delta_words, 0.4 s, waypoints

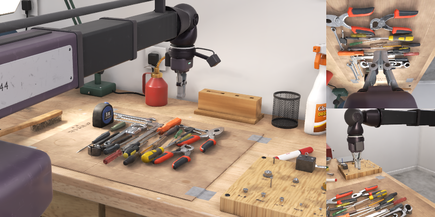R 51 394 1363, 0 100 0, -47 0 -88, 0. Camera 558, 0 30 95, 100 -1 0

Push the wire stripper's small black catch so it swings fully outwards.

R down 48
